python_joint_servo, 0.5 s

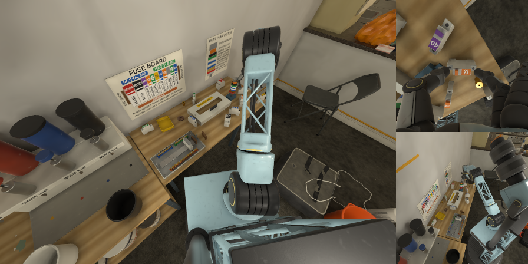R joints 11 52 -19 68 16 62 68, 840 -309 76, -1 -2 -100, -14 -99 2, 56, tips 0 -41 176, 30 125 157, 0 39 179, -30 125 156. Torso joints 468. Camera 10 193 757, 55 -8 -83, -15 -99 0
arm.servo_j([0.189, 0.913, -0.338, 1.189, 0.275, 1.081, 1.184])
arm.gripper.move(0.056)
arm.move_thumb(0.000, -0.041, 0.176)
arm.move_index(0.030, 0.125, 0.157)
arm.move_middle(0.000, 0.039, 0.179)
arm.move_ring(-0.030, 0.125, 0.156)
torso.move(0.468)

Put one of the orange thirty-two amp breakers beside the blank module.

arm.servo_j([0.189, 0.914, -0.336, 1.196, 0.277, 1.066, 1.183])
arm.gripper.move(0.027)
arm.move_thumb(0.000, -0.029, 0.176)
arm.move_index(0.030, 0.124, 0.157)
arm.move_middle(0.000, 0.031, 0.179)
